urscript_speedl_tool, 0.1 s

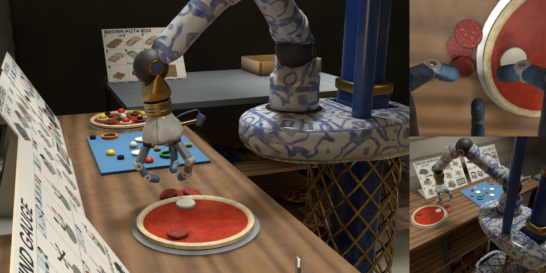R -79 400 1075, 13 99 3, -15 5 -99, 49, tips 0 -33 134, 28 16 133, -28 16 133. Base. Camera 459, 0 27 96, 100 1 0

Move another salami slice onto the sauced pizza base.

speedl(in_tool([-0.047, -0.048, 0.025, 0.06, 0.31, -0.66]), a=5)
rq_move(166)
set_thumb([0.000, 0.000, 0.000])
set_index([0.000, 0.000, 0.000])
set_middle([0.000, 0.000, 0.000])
set_base([0.000, 0.000, 0.00])
